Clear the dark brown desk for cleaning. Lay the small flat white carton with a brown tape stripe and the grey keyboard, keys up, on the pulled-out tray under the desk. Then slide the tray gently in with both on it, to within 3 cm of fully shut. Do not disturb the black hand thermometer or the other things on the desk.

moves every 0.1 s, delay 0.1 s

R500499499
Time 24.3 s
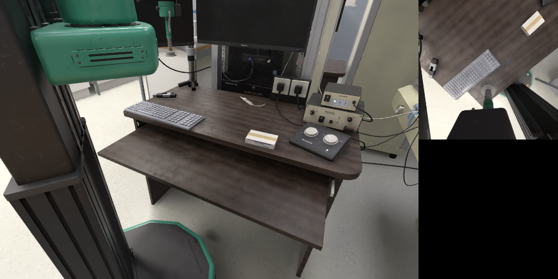C532 R459532462500600501542501409040e452413402

R503501498
R508505496
R516511492
R525517488
R534523484
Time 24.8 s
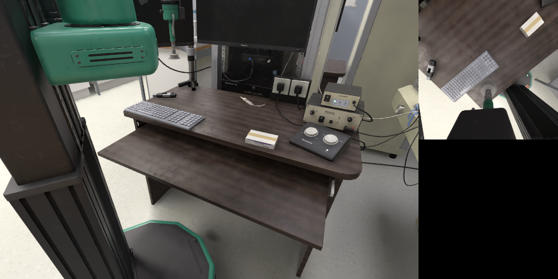C532 R462535461500600501542501409040e453413402

R539527483
R541528482
R541529482
R541528482
R541529481
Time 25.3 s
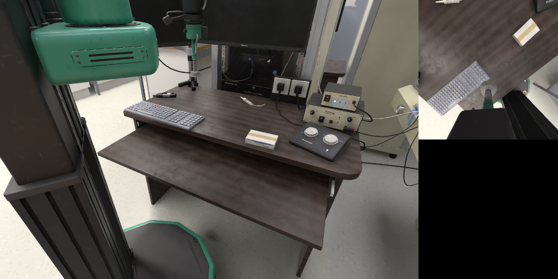C532 R482549453499600501542501409040e464419406

R542528481
R541528481
R541528482
R540529482
R540529482
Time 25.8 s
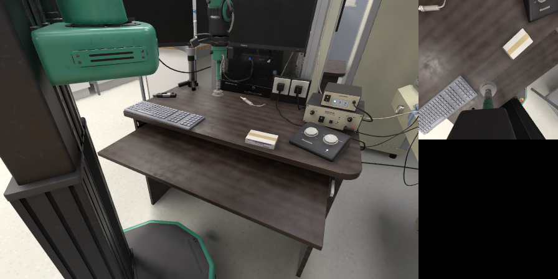C532 R507566443499600500542501409040e479430408

R541528482
R541528482
R541528481500500500500
R540529481
R540528482500500499500
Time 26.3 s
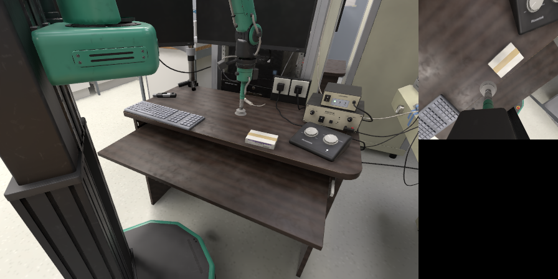C532 R526580435499600500542501409040e496445406

R538526483
R535524484
R527519487
R517512491
R509505496
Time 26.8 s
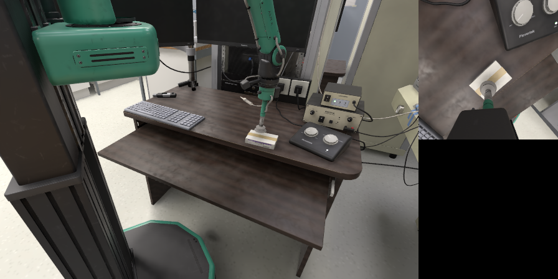C532 R547594426499600500543500409040e507461402

R503502498
hold
hold
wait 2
R499498499
hold
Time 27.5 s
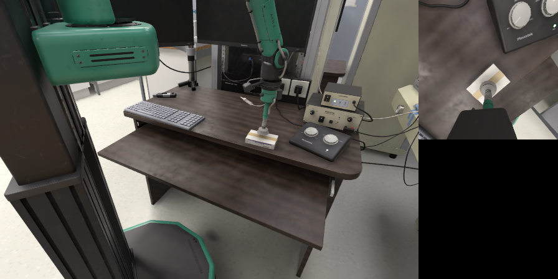C532 R548595426500600500543500409040e508463401

hold
hold
R500506499
R500512499500500500460
R500516498
R500515499
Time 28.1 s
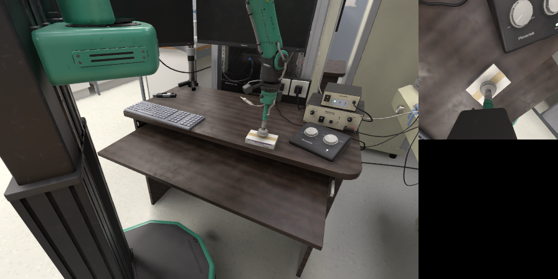C532 R548597426500600500543500409040e509465401

R500512499
R500509499
R500509499
R500509499
hold
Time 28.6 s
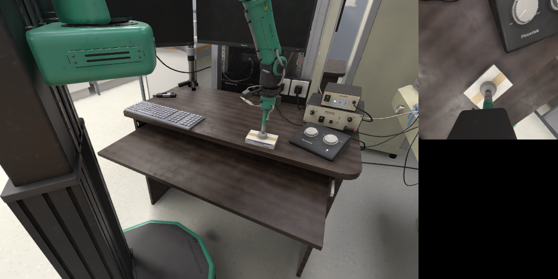C532 R548601426500600500543500409000e510469402

R500508499
R500503499
R500496499
R500485499
R501476500
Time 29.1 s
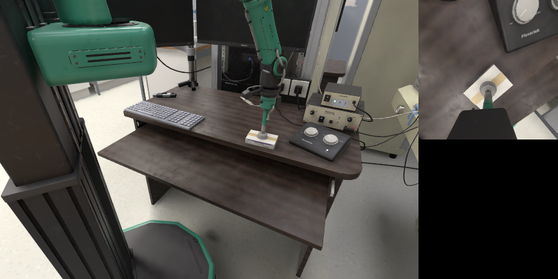C532 R548601426500600500543500409000e509469402

R501477500
R500484499
R501492499
hold
R501500500
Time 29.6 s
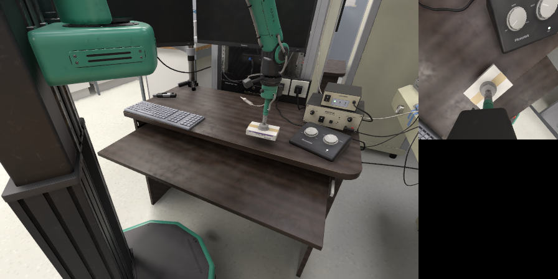C532 R548591426500600500543500410000e508460401

hold
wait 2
R502502500
R503502500
hold
hold
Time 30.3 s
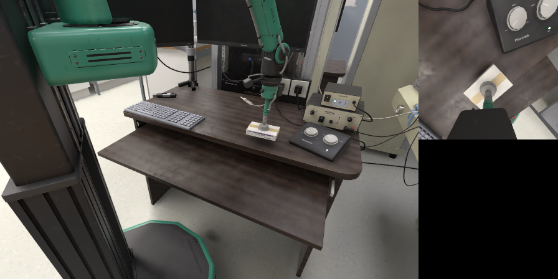C532 R548591426500600500543500409000e508461401

hold
R495501501
R487501502
R474500504
R464500507
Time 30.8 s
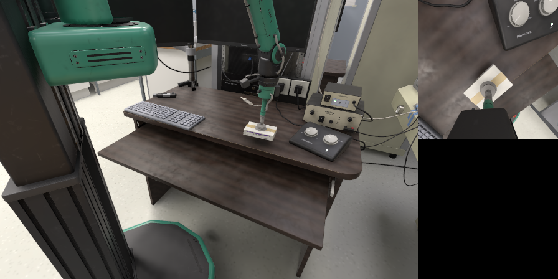C532 R544592426500600500542500409000e507460401

R455500508
R450500508
R447500509
R447500509
R448500509
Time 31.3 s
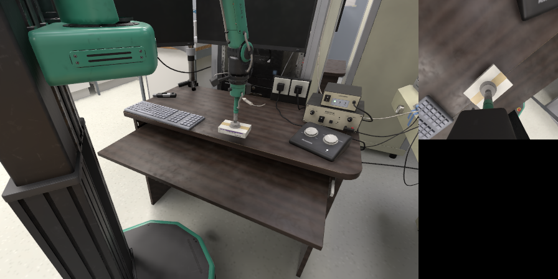C532 R521592430501600500542500409000e497452408

R448500508
R448500508
R448500509
R447500509
R448500509
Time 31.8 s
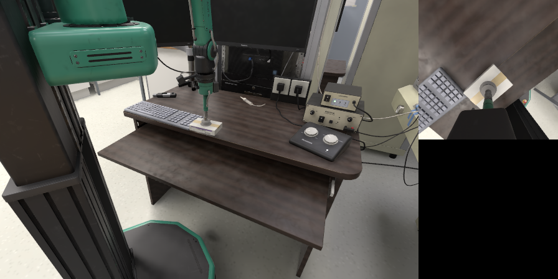C532 R493592435501600500542500409000e481448417

R448500509
R448500509
R448500509
R448500509
R447500509
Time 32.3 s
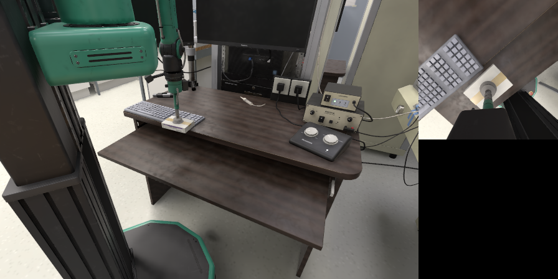C532 R465592440500600500543500409000e461446424

R447500509
R448500510500500500500
R448501510
R449504510
R452511508
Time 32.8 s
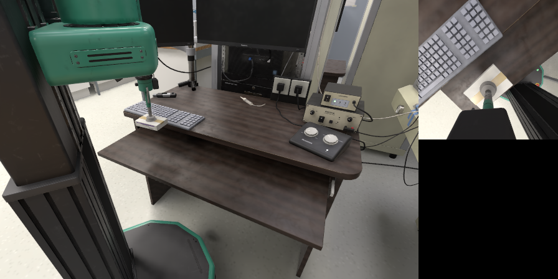C532 R433592445501600500543500410000e438447426

R463526506
R476541504
R490551501
R498553500
R501548499
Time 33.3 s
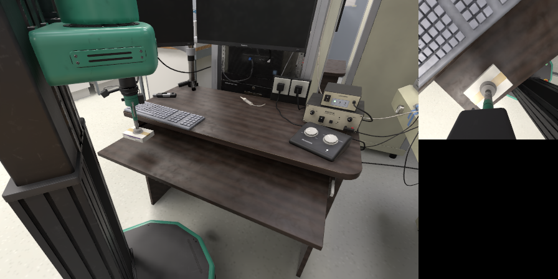C532 R419611447500600499542499409000e425463429

R501540500
R501528500
R501518500
R501512500
R501509499500500500530
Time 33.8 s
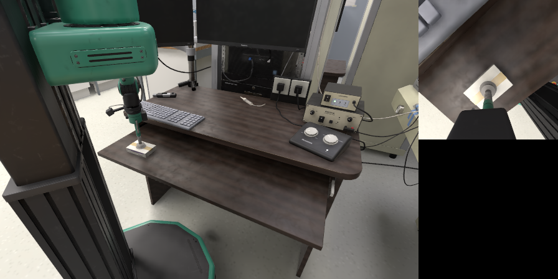C532 R419626447500600500543500410000e425481431

R501509499
hold
hold
hold
hold
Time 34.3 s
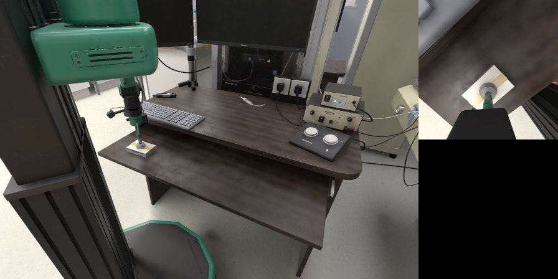C532 R419629448500600500542500409040e425484431

hold
hold
hold
R501494498
R501485498
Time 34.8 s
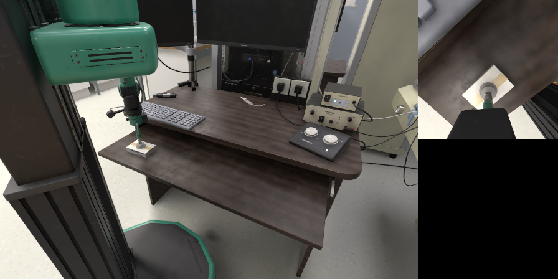C532 R419629448500600500543500409040e425484430

R501471498
R501458500
R501448502
R503445503
R508448513500500500500
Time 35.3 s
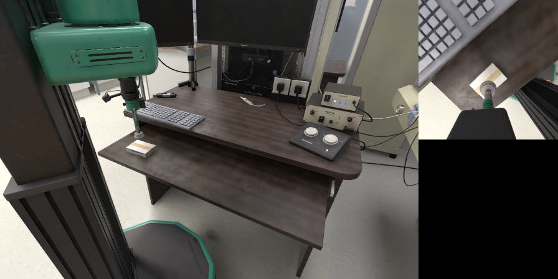C532 R419609448500600501543501410040e425467430

R513455525501500500500
R520470537502500500500
R524485545502500500500
R527497549502500500500
R527503549502500500500
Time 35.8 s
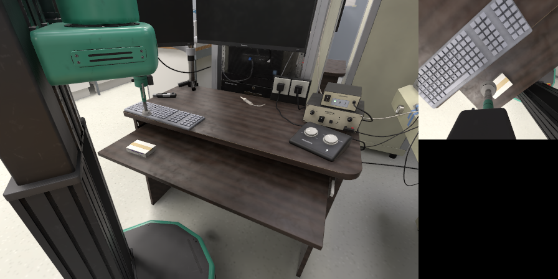C532 R428593465499600504543503410040e433452429

R525505546503500500500
R522505541503500500500
R516503529
R510502518502500499500
R505500508
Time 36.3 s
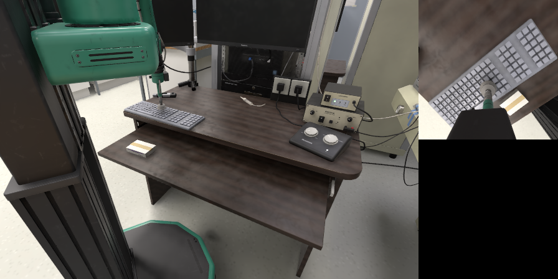C532 R439595486499600506543506410040e442461435

hold
R500499500
hold
hold
R500503499
R500508499500500500460
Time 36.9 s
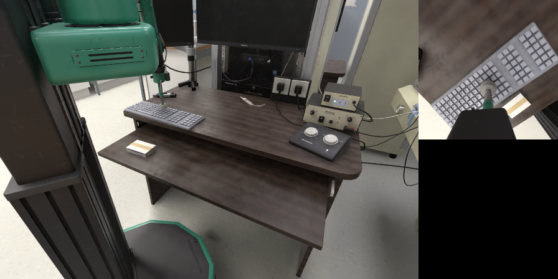C532 R440595487500600508543507410040e443462436

R499514500
R499516500
R500514499501500501500
R500509499
R501511499
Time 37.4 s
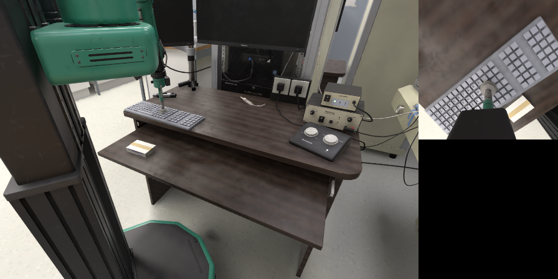C532 R439601487499600508543507410000e443468437

R501513499
hold
R501513498
hold
R501511498
R501506498
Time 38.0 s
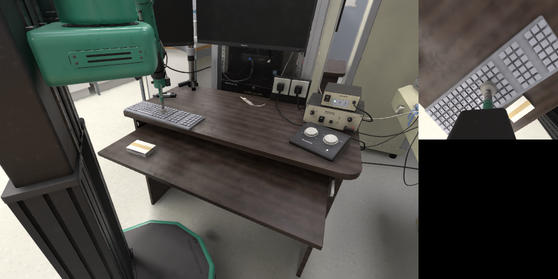C532 R439601487499600508543507410000e443470437

R501499498
R501488498
R500478500
R500475502
R500480500
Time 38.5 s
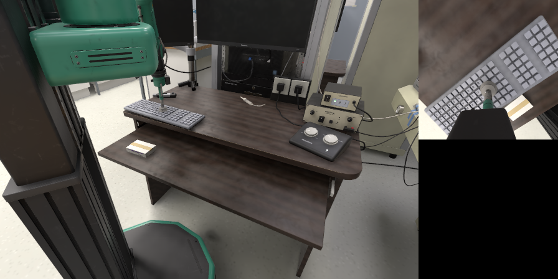C532 R439598487499600509542508410000e443465436

R501489501
R501495502500500500500
hold
hold
hold
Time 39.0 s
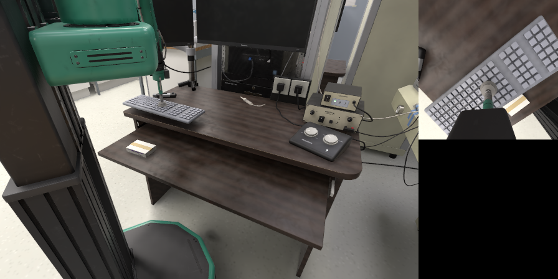C532 R439593487499600508543507410000e443461436

hold
R500499501
R500498502
hold
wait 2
R505499496
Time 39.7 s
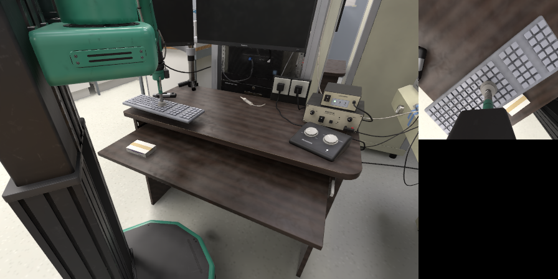C532 R439592487499600508543508410000e443461436

R510499489
R519499479
R527499471
R533499464499500500500
R536499460
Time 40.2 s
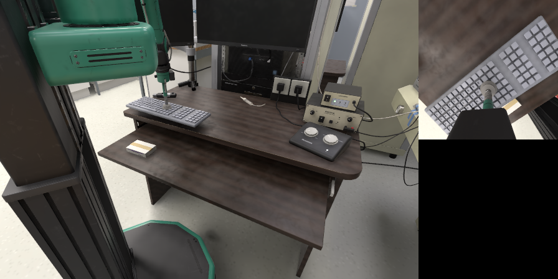C532 R446592479499600509543508410000e447457434

R537499459499499500500
R537499458
R537498459
R536499458499500500500
R536499459
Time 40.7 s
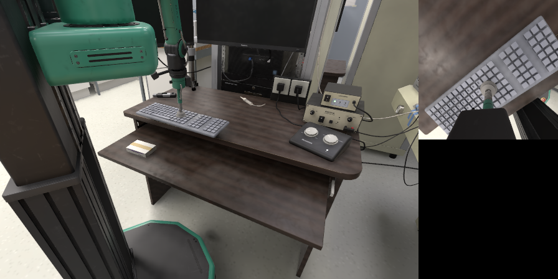C532 R467592456499600508544507410000e461450427

R537499458
R537499458499499499500
R537500458
R537500459
R537499458499500500500
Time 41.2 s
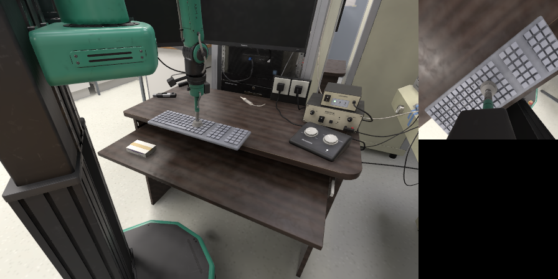C532 R485592437499600507545506411000e475448414

R537499458
R537499459
R537500459
R537500459499499500500
R537500458
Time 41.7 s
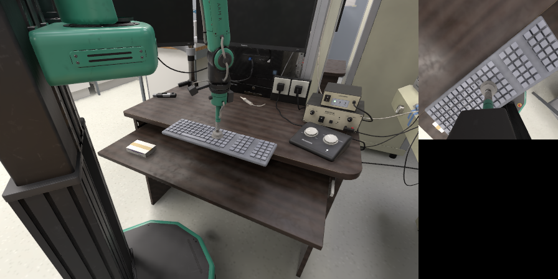C532 R506593413499600506545506411000e488449397

R538500459
R537503460499500499500
R536509462
R528525469
R519540479
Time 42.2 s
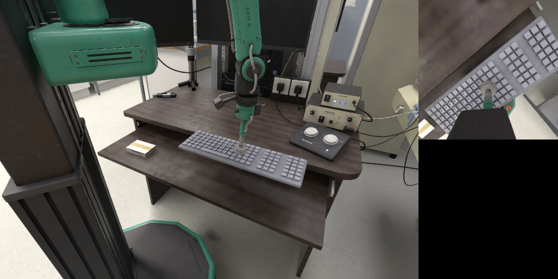C532 R525595392499600505546505411000e499452381

R509551490
R504552497
R500548500
R501541501
R501530500
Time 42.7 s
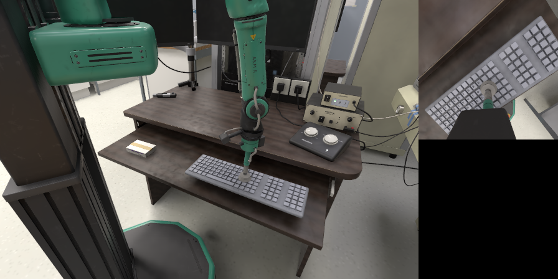C532 R528621388500600504545504411000e506475379

R501519500
R501511500500500500500
R498512499499500501530
R497512499
R497512498
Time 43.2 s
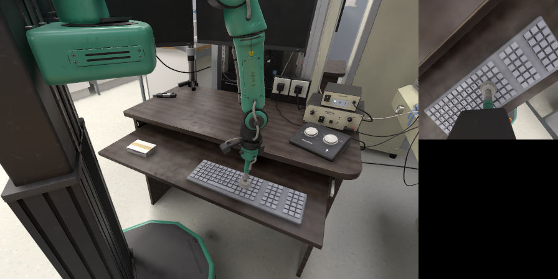C532 R529627388500600505546505411000e507484379

hold
R498503499
hold
hold
R497500499
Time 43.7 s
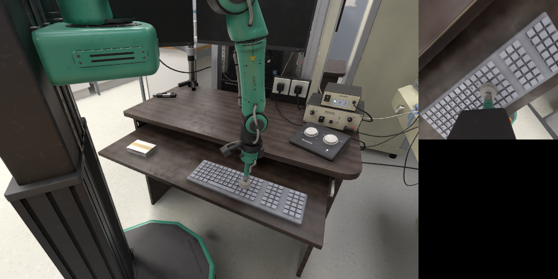C532 R529630388499600504546504411040e507486379

hold
R497499499
R497494499
R497487498
R496477489499500498500
R495472478499500497500
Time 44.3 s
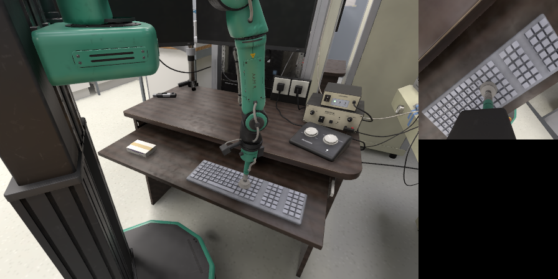C532 R528628388499600504546504411040e507484379

R491480463499500495500
R488493450498500493500
R486501444497500493500
R488503445497500493500
R487511452497500493500e487510469
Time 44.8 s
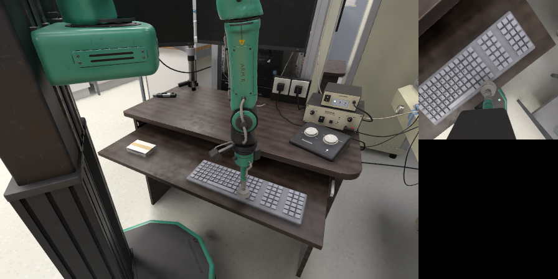C532 R525620371508600502546498411040e500475366

R488521463498500494500
R492529480
R499531493499500499500
R500527500
R499520501
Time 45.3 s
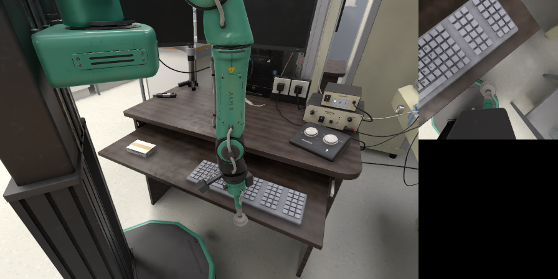C532 R521629352517599499545491411040e497486355

R500510501
Re510502500
hold
hold
hold
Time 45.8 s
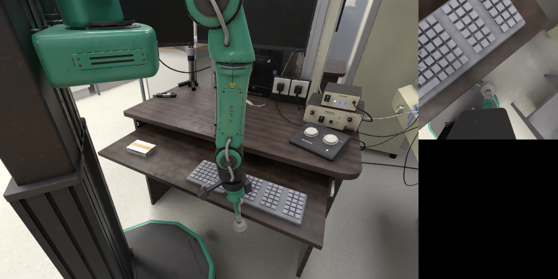C532 R521636352517598498545490411040e499491355

hold
hold
R499499499
R499499498
hold
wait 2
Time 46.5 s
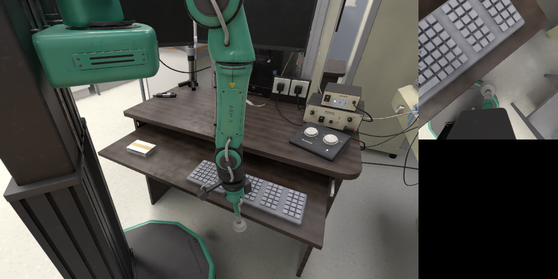C532 R521636352517599498545490411040e499491355

R502500504
R504499508500500499500
R506499512501500498500
R508500515501500497500
R512500520501499495500
R515500525502499494500
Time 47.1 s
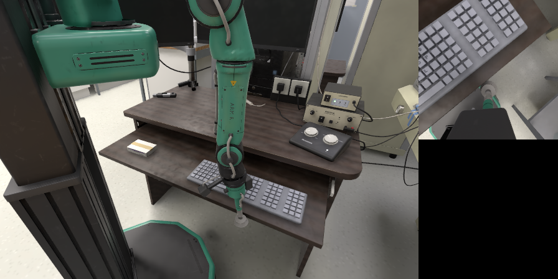C532 R523636357519598499545490411040e500491358

R516501528503500493500
R516501529503500492500
R517501529504500492500
R517501529505499492500
R517501528505499492500
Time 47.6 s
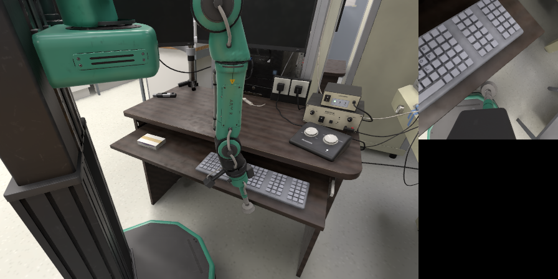C532 R531637371532595503544488411040e499494368

R516501528505499492500
R516501528505499493500
R517500529505499493500
R517500529505499493500
R517501528506499493500
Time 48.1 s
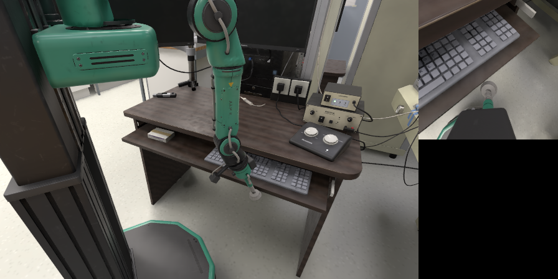C532 R540637387544589511544490411040e497499376

R517501528506499493500
R516501528506499493500
R516500527506499494500
R513500523505499496500
R511500518504499497500
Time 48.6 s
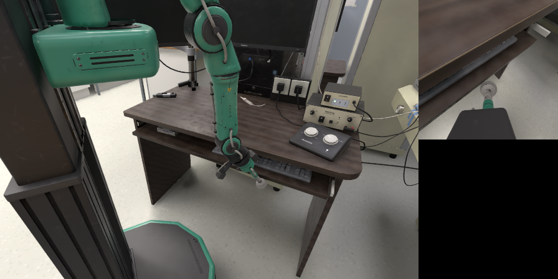C532 R549638402554581521544493410040e495505381

R508500514
R506500510
R503500506501500501500
R501499503
R501499501501500500500
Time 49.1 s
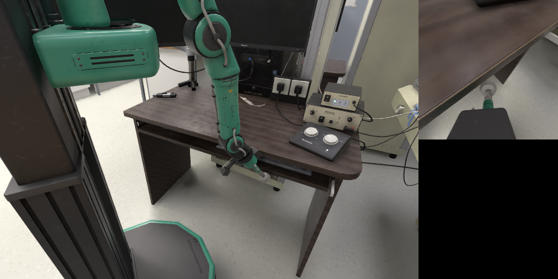C532 R553638410556579524545496411040e495508384

hold
R500499499
hold
R497497494499500501500
R494493488498500502500
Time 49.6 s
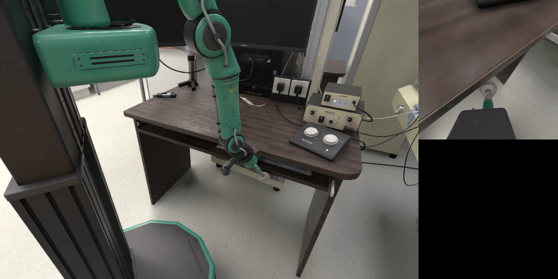C532 R553638410556579525545496411040e495508384

R488488478496500503500
R482484469495501505500
R479481465494502506500
R480481466494502506500
R485486474495501504500e499479489
